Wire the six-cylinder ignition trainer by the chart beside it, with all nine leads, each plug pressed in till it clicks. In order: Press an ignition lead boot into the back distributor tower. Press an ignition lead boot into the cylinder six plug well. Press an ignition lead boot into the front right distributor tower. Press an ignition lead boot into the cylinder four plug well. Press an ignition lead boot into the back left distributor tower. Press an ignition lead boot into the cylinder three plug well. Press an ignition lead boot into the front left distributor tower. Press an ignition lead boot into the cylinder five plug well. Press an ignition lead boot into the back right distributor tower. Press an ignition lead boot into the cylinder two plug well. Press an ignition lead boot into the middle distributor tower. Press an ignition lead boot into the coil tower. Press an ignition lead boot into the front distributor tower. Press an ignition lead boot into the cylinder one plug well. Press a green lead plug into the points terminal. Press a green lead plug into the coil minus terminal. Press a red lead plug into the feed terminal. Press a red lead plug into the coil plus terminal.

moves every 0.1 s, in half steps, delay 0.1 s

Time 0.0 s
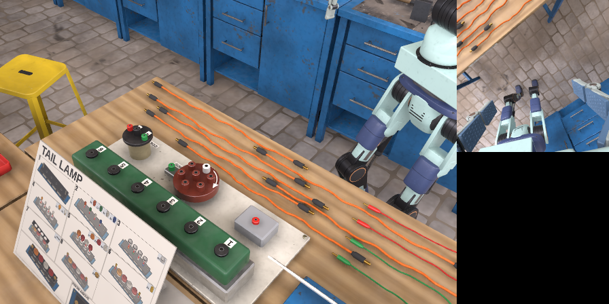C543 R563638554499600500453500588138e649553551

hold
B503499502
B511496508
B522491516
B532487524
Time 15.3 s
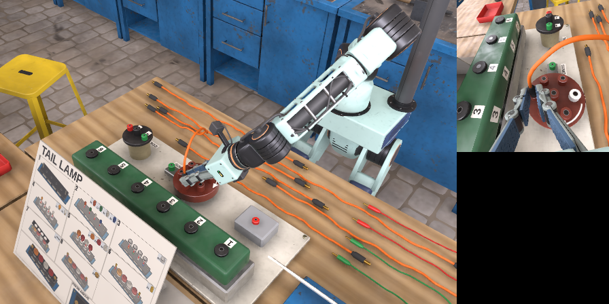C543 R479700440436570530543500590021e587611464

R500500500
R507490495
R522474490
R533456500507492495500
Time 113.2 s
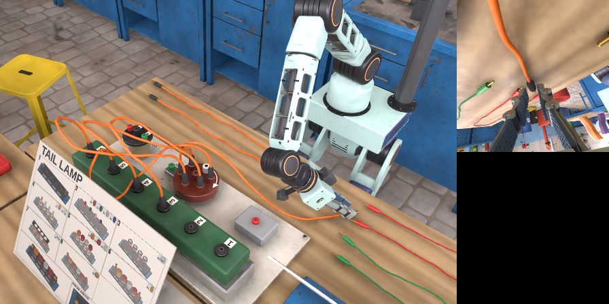C543 R579718432569571515479500598021e551609483

hold
R500500500
hold
R500500500500500500479
hold
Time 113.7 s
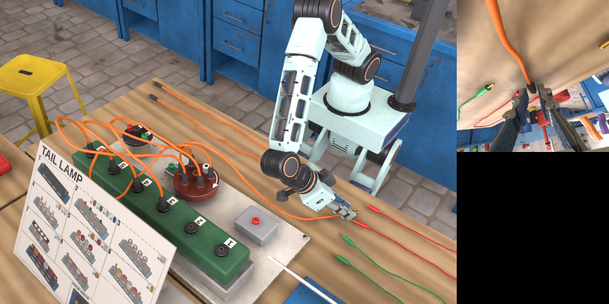C543 R579718432569571515479500598021e551609483

hold
hold
hold
R500494502
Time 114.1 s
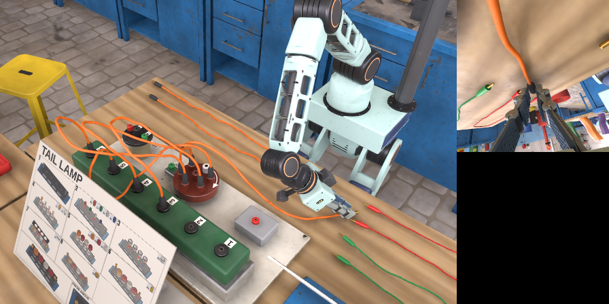C543 R579718432569571515479500598014e551609483

R499490506
R498492514
R495498517
R496504513
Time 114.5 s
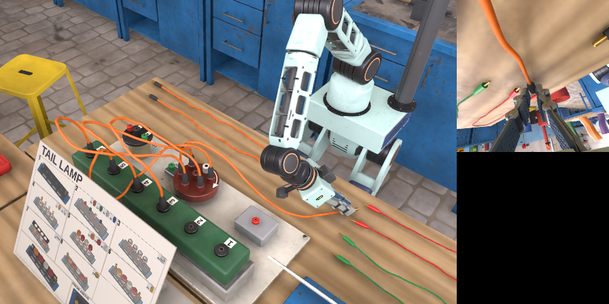C543 R579717434569571515479500598014e551608484

R499508508
hold
hold
hold
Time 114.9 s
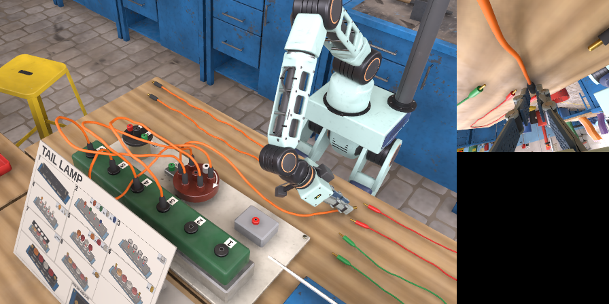C543 R579718435569571515479500598014e550608485

R500500500500500500514
R500500500500500500507
hold
hold
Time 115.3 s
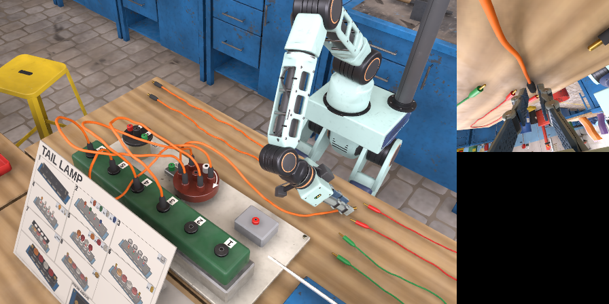C543 R579718435569571515479500598021e551608485

R500502500
R500510500
R500516500
hold
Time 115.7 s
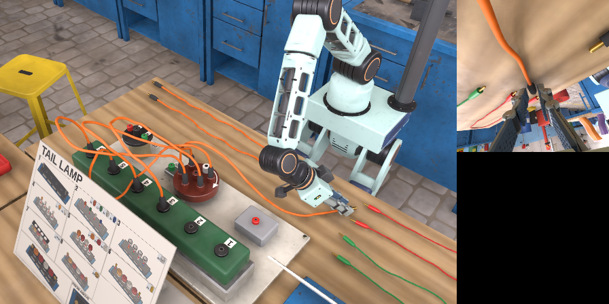C543 R579720435569571515479500598021e550609484

hold
R498502500500500500479
hold
hold
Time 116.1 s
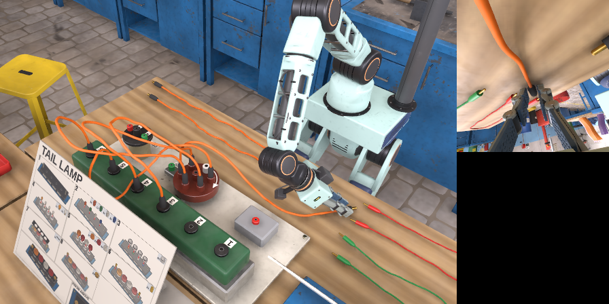C543 R579720435569571515479500598016e550609484

hold
R500500500
R498474500499500506500
R494434497498500512500
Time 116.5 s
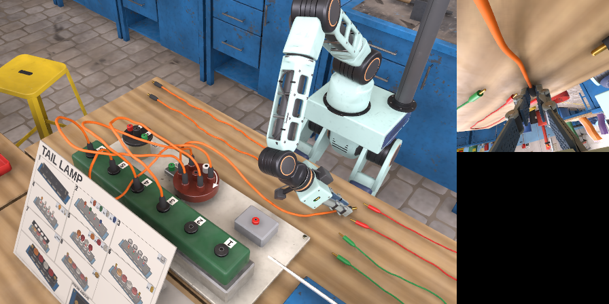C543 R578720435569571515479500598014e550609484

R475410489496502524500
R447408478493502537500
R424416468492502545500
R413428464491504547500
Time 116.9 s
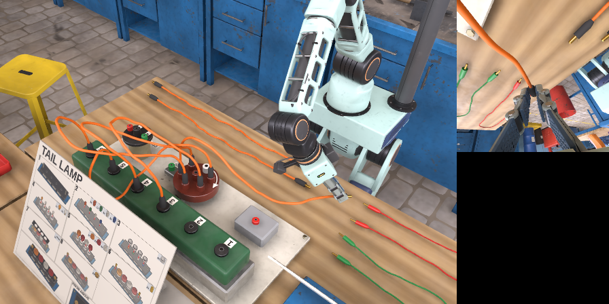C543 R568699431548587509481500598014e564594494

R407438461491504549500
R404444458491504549500
R402450458491504549500
R398454457491504551500
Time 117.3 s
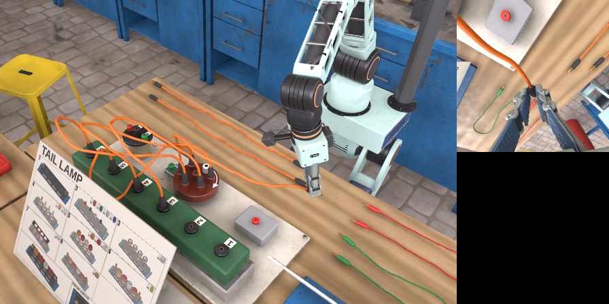C543 R550687424519598503484500599014e570590497

R398456457493504552500
R398460457493504550500
R396466455493504550500
R396470457493504550500e504510476
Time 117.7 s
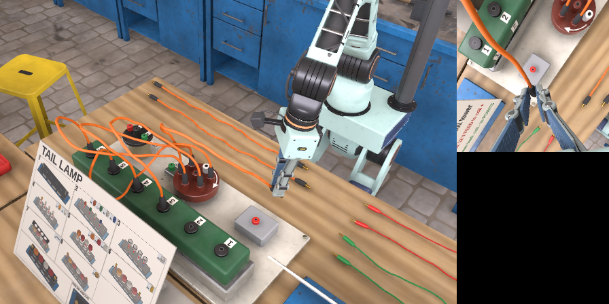C543 R525677413478597497487500599014e575591494

R394476455495504552500e501514470
R388484454494504554500e503522460
R388502454495504552500
R389520460495504550500
